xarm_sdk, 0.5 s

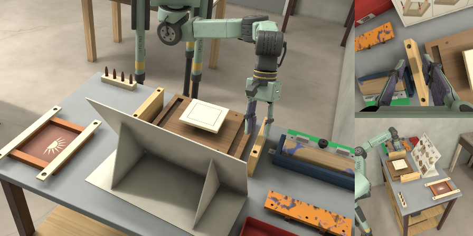R 857 198 128, 35 -2 -94, -68 -70 -24, 39. Base. Camera 1633 -150 792, -78 11 -62, 9 99 6
arm.set_servo_cartesian([857.3, 197.6, 128.4, -165.6, -14.9, -47.9])
arm.set_gripper_position(280)
base.move(0.0, 0.0, 0.0)

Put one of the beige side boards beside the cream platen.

arm.set_servo_cartesian([839.7, 219.7, 124.4, -179.0, -1.3, -29.9])
base.move(-0.2, 0.0, 0.0)
